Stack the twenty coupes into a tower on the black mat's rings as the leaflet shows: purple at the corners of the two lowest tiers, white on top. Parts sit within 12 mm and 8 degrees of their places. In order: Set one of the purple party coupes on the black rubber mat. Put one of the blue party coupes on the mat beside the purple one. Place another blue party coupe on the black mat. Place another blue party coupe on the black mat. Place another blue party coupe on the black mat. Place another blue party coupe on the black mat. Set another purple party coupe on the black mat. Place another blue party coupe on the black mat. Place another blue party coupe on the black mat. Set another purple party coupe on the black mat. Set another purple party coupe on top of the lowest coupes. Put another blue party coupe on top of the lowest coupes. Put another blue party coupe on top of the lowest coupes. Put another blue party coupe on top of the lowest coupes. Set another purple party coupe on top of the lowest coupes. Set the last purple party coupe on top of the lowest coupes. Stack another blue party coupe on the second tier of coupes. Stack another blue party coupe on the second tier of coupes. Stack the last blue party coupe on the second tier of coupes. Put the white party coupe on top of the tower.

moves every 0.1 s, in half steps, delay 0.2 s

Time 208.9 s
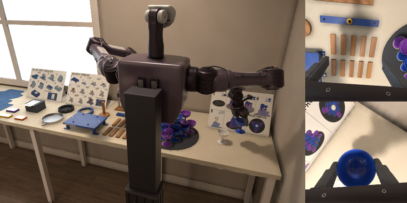C524 R635678567538591515536500407072e631582493 L457658638500600500595500468110e414563582

R404470533e480494579
R404470533e472482582
R403470532e461460591 Le506502505
R403470532e448444596
R406468532500500500500e437438589
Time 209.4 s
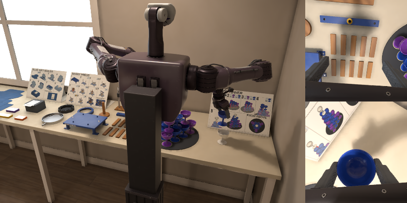C524 R611671576538591515536500407072e627579510 L457657639500600500595500468110e415562582

R404466533e425434586
R406470532e420446577
R408470531e416454568
R406468532e411456558
R406468532e408460551
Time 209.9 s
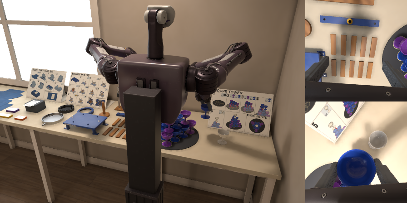C524 R582662587538591515536500407072e604560537 L457658638500600500595500468110e414563582

R408472531e403464542
R408474531e400466534
R410480531e404480529
R420490527e418500525
R449508516
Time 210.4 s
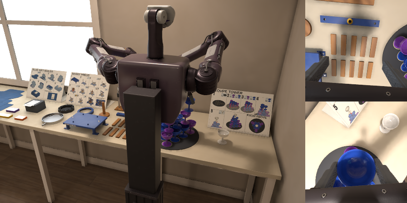C524 R558655595538591515536500407072e582551546 L457658639500600500595500468110e414563582

R479520506
R497514500
hold
hold
hold
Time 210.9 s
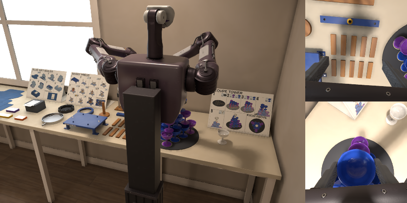C524 R548658599538591515536500407072e570553550 L457658639500600500595500468110e414563582

hold
R500500497
hold
R505502496
hold
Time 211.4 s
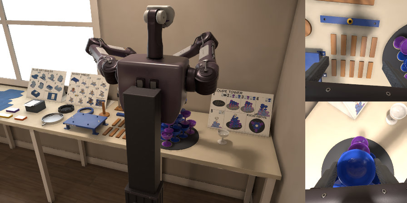C524 R548658599538591515536500407072e570553551 L456658638500600500595500468110e414563582

hold
hold
hold
R491508495
R484520492
R487522493
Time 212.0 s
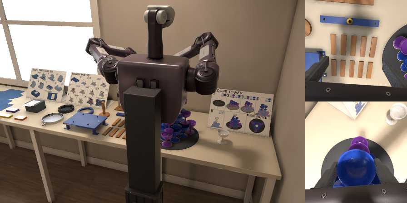C524 R548658599538591515536500407072e570553551 L457658638500600500595500468110e414563582

R494518495500498500510
R498510497500498500508
hold
hold
hold
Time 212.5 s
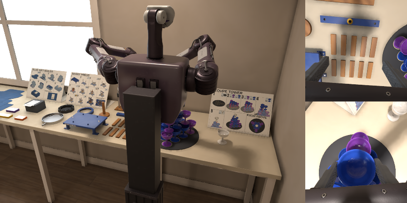C524 R545663598538591515537500407072e568556552 L457658639500600500595500468110e414563582

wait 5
R502498496
hold
R503498498
hold
R502498496
R502494496
R502480496
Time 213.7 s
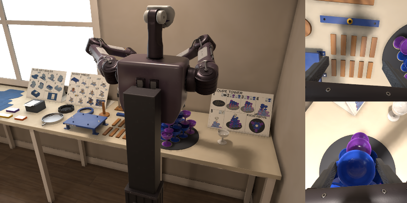C524 R545663599538591515537500407080e568556552 L457658638500600500595500468110e414563582

R502464496
R510444493e507462482
R525436486500500503516e512442470
R554466476498500507500e546458467
R580508466494500512500e579490472
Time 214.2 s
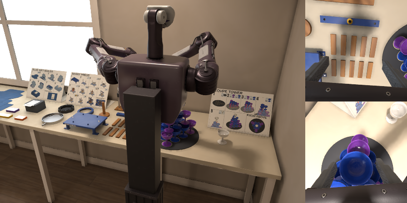C524 R546655598538591515537500407080e569551550 L457658639500600500595500468110e414563582

R590540463494502515500e590512473
R587554466494502515500e586526474
R580558466494500515500e596550471
R578558463494500515500e606572464
R579558465495500514500e603582453
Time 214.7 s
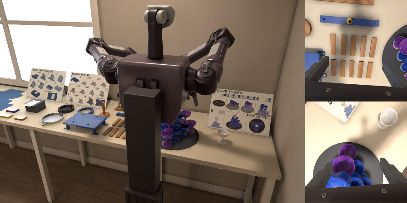C524 R566658591528596511536500407096e590548541 L457658638500600500595500468110e414563582

R582558465495500514500e591584445
R582560465495500514500e576580439
R582560465495500514500e561572438
R582558465494500515500e546558442
R580556466495500514500
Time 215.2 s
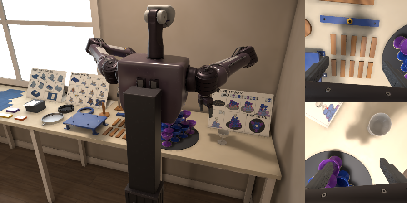C524 R588675582514599506537500407096e617569526 L457658638500600500595500468110e414563582

R574554468497500512500
R568550470496500511500
R553538477
R533522487500500503500e504524489 Le510502507
R515510491
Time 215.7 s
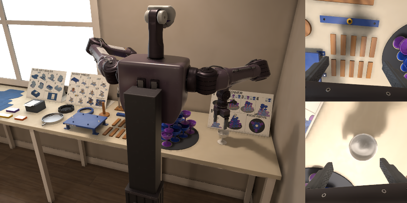C524 R612692572501600500537500407096e626581512 L457658638500600500595500468110e414563582

hold
hold
hold
hold
hold
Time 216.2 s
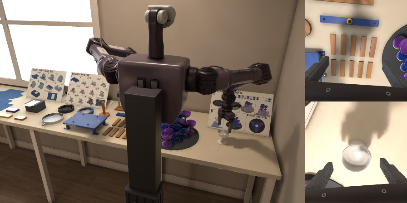C524 R615694571500600500537500407096e627583510 L457658638500600500595500468110e414563582

R497498500
hold
hold
hold
R498514497
R499532496
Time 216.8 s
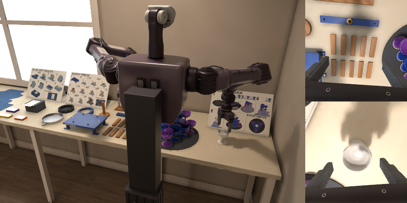C524 R614694571500600500537500407096e627583510 L457658638500600500595500468110e414563582

R502540496
R500540497502500499470
R500532497
R500520497
R499508498
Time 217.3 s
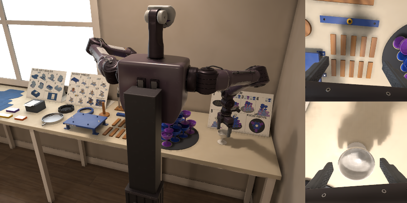C524 R614704571500600500537500407096e626587513 L457658638500600500595500468110e414563582

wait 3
R500500497500500500492
hold
hold
R499482498
R499462498
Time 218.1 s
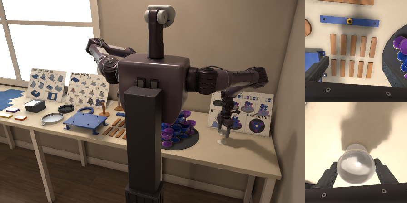C524 R615706571500600500537500407072e625588513 L457658638500600500595500468110e414563582

R499442498
R499424496
R493410498e505460486 Le509502505
R484402502e503458490
R470402508e499464498
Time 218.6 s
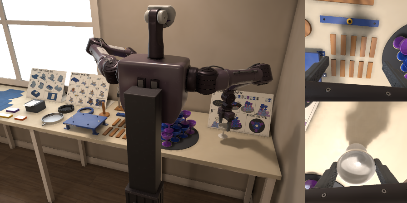C524 R614691571500600501536501407072e627583509 L457658638500600500595500468110e414563582

R456406511e493464510
R441416515
R429426519
R420438521e474460548
R414446523e464446555
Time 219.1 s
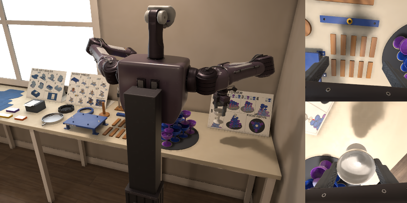C524 R601664575501600501537500407072e626571509 L457658638500600500595500468110e414563582

R413450524e460450556
R410452524e458458553
R411452523e450458553
R413450522e446460552
R413450524e441456548
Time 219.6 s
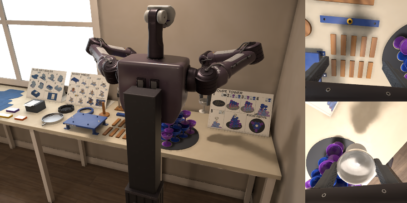C524 R579651582501600500536500407072e618560520 L457658638500600500595500468110e414563582

R414452523e436456544
R414452523e435462540
R411452523e427460536
R411454523e423466534
R413462524e427482536
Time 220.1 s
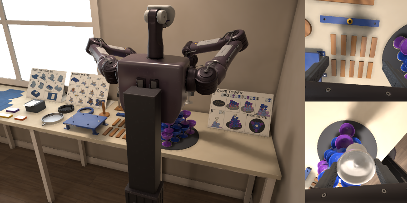C524 R554638589501600500536500407072e602548532 L457658638500600500595500468110e414563582

R420488521e434500538
R435514517e445514537
R465528510e468520527
R490532500
R502520496
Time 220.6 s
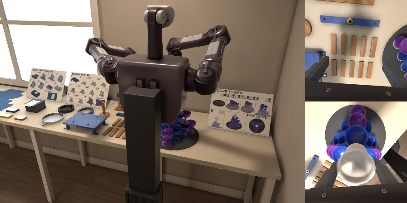C524 R532634595501600500537500407072e583544542 L456658638500600500595500468110e414563582

hold
hold
hold
R500510497
R502522496
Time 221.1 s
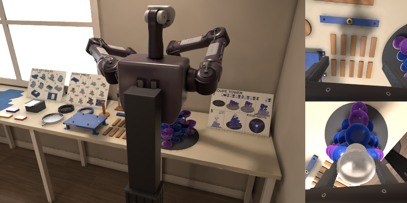C524 R532638596500600500537500407072e582546543 L457658638500600500595500468110e414563582

R502524496
R503518498498500501510
R504508495498500501508
hold
hold
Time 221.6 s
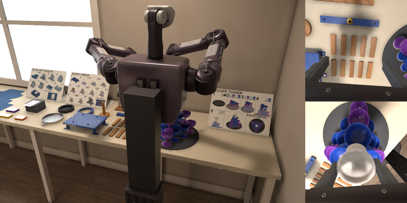C524 R532643596500600499537499407072e582549545 L457658639500600500595500468110e414563582

hold
hold
hold
hold
hold
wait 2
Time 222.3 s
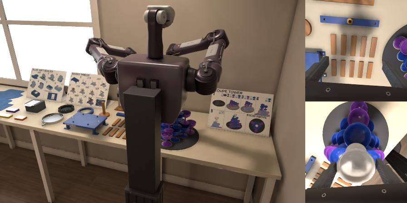C524 R532643595500600499537499407080e583549545 L457658638500600500595500468110e414563582

R504498495
hold
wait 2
R502484496
R504466495
R516454485
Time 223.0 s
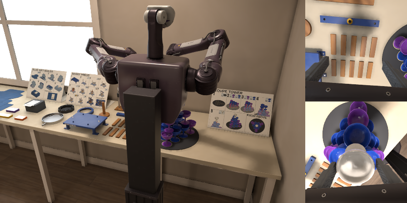C524 R532643595500600499537499407080e583549545 L457658638500600500595500468110e414563582

R535452470500500500530
R559464455e551476458
R576480444e565484447
R585494440e570496443
R585502440500500500500e569504442
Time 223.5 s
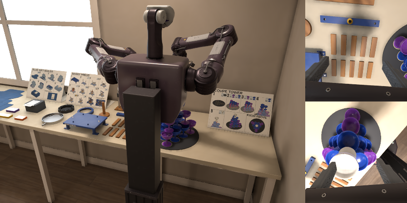C524 R542632588500600500537500407089e591543537 L456658638500600500595500468110e414563582

R582502439e564506438
R580504441e560510436
R576504444e552514437
R569504449e545512437
R552502460e530512454
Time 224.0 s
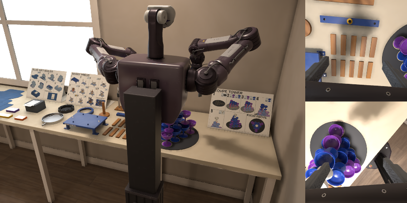C524 R565633572499600500537500407110e611543519 L457658638500600500595500468110e414563582

R533500474
R516500488
R504500495
hold
hold
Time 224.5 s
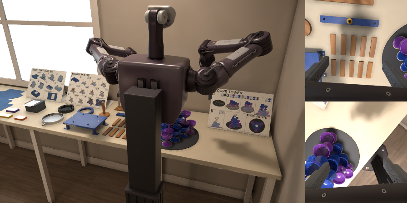C524 R576633565500600500537500407110e619547507 L457658638500600500595500468110e414563582

hold
hold
hold
hold
hold
hold
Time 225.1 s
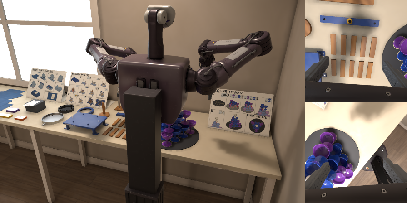C524 R575633565500600500537500407110e619546507 L457658638500600500595500468110e414563582

hold
hold
hold
hold
hold
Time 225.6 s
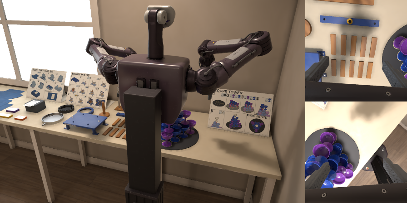C524 R575633565500600500537500407110e619546507 L457658638500600500595500468110e414563582

hold
hold
hold
hold
hold
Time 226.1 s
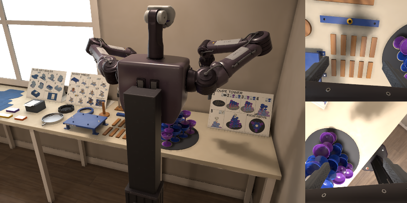C524 R575633565500600500537500407110e619546507 L457658638500600500595500468110e414563582

done
